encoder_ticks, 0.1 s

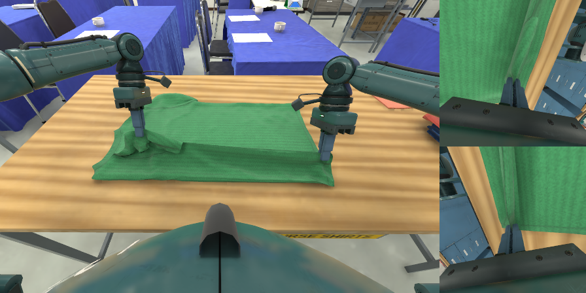R joints 88 50 -93 90 107 -107 -49, 409 -280 853, -47 -1 -88, 88 1 -47, 2. L joints 95 34 -100 71 114 -106 -53, 473 225 878, -47 -1 -88, -88 1 47, 4. Torso joints 297. Base. Head 0 48. Camera 108 0 1223, 67 0 -74, 0 -100 0
3049,2617,986,3068,3260,831,1490,2,3127,2434,905,2851,3340,838,1444,4,297,0,0,2048,2048,2595

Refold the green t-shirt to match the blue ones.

3039,2599,981,3040,3259,825,1481,1,3106,2411,902,2804,3335,833,1419,2,297,0,0,2048,2048,2594
